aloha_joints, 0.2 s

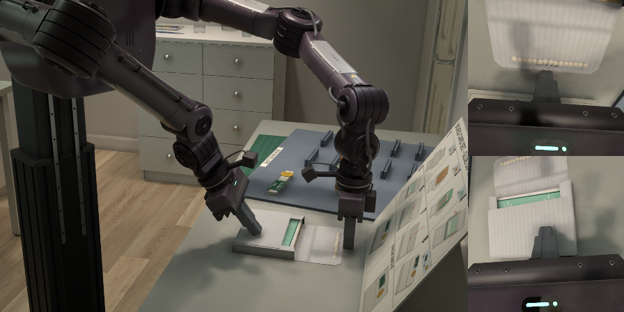R joints 90 7 -127 102 -27 -31 -31, 432 100 38, 39 40 -83, 45 -87 -20, 0. L joints 74 28 -95 57 -72 -5 148, 578 220 12, 1 1 -100, -47 88 0, 0. Torso joints 782. Base. Camera 1105 -743 600, -61 71 -36, 75 66 2
[1.300, 0.483, -1.664, 1.001, -1.251, -0.095, 2.576, 0.00, 1.570, 0.119, -2.218, 1.778, -0.475, -0.539, -0.532, 0.00, 0.782, 0.000, 0.000, 0.000]

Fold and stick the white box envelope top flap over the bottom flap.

[1.300, 0.445, -1.661, 0.918, -1.291, -0.027, 2.536, 0.00, 1.557, 0.112, -2.227, 1.761, -0.470, -0.532, -0.538, 0.00, 0.781, 0.000, 0.000, 0.000]
